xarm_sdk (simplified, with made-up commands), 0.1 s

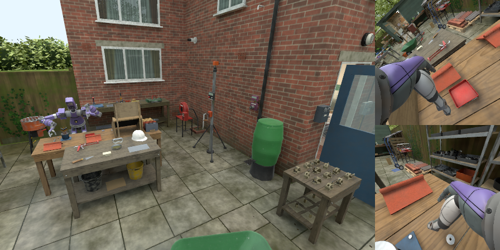R 544 -299 868, 47 35 -81, 60 -80 0, 43, tips 15 7 124, 15 87 125, 6 43 74, -10 40 66. L 499 253 1099, 0 0 -100, -100 0 0, 72, tips 15 12 123, 15 -106 124, 6 -44 74, -10 -40 66. Base. Camera 4045 544 2097, -85 40 -34, 42 91 1
right.set_servo_cartesian([544.2, -298.9, 867.7, 180.0, -35.8, 36.9])
right.set_gripper_position(377)
right.move_thumb(15.4, 7.4, 124.2)
right.move_index(15.2, 86.6, 125.4)
right.move_middle(6.0, 43.4, 73.9)
right.move_ring(-9.9, 39.9, 65.8)
left.set_servo_cartesian([498.7, 253.3, 1098.6, 180.0, 0.0, -90.1])
left.set_gripper_position(637)
left.move_thumb(15.2, 12.3, 123.0)
left.move_index(15.4, -105.6, 123.8)
left.move_middle(6.1, -43.7, 74.0)
left.move_ring(-9.8, -40.4, 66.0)
base.move(0.0, 0.0, 0.0)

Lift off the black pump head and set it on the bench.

right.set_servo_cartesian([543.0, -295.1, 900.4, 180.2, -27.0, 33.8])
right.set_gripper_position(404)
right.move_thumb(15.5, 5.0, 123.9)
right.move_index(15.2, 88.3, 125.2)
right.move_middle(5.8, 43.2, 73.9)
right.move_ring(-9.9, 39.9, 65.9)
left.set_servo_cartesian([498.9, 253.3, 1098.6, 180.0, 0.0, -90.1])
left.move_thumb(15.1, 12.0, 123.1)
left.move_index(15.7, -105.7, 124.2)
left.move_middle(6.1, -43.7, 73.9)
left.move_ring(-9.8, -40.4, 65.9)
base.move(-0.1, 0.1, 0.0)
